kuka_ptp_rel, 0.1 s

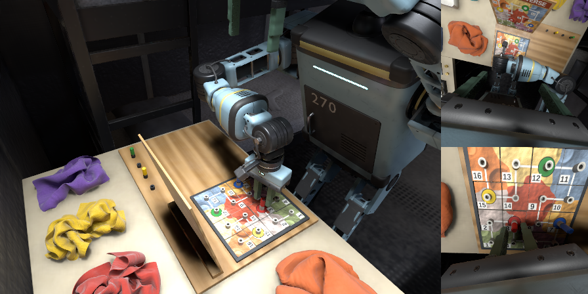R joints 101 8 -90 98 80 -90 76, 401 41 64, 0 0 -100, 25 -97 0, 28. L joints 149 0 -82 58 121 -115 68, 432 -19 478, 0 0 -100, 0 -100 0, 110. Torso joints 455. Base. Camera 786 416 637, -43 -67 -61, -84 54 1

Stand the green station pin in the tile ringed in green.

R: PTP_REL {A1 0.12, A2 1.01, A3 0.27, A4 0.34, A5 0.18, A6 -0.14, A7 -0.69}
L: PTP_REL {A1 -0.01, A2 -0.13, A3 -0.04, A4 -0.21, A5 -0.04, A6 -0.03, A7 -0.10}
